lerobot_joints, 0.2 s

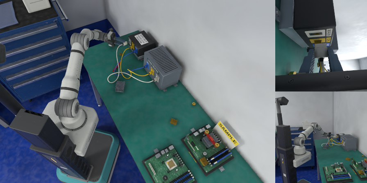R joints -7 63 67 -80 102 -139, 705 -134 82, -14 -99 0, 0 0 100, 27. Torso joints 424. Base. Camera -368 -507 1142, 53 12 -84, 25 -97 2
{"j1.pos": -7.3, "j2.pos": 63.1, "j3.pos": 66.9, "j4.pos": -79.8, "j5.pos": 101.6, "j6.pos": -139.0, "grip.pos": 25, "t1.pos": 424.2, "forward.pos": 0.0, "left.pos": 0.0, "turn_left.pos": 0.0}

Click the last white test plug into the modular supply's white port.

{"j1.pos": -7.0, "j2.pos": 64.3, "j3.pos": 65.9, "j4.pos": -80.0, "j5.pos": 101.2, "j6.pos": -138.7, "grip.pos": 0, "t1.pos": 424.3, "forward.pos": 0.0, "left.pos": 0.0, "turn_left.pos": 0.0}
